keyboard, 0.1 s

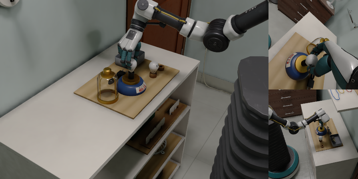R 11 674 1126, 0 100 1, -55 1 -84, 38, tips 14 19 124, 24 72 125, 6 72 125, -10 41 63, -21 40 57. Base. Camera 803, 2 58 81, 100 -3 0

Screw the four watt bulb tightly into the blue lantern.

> e11 x15 thumb 0 1 1 little 0 1 -1
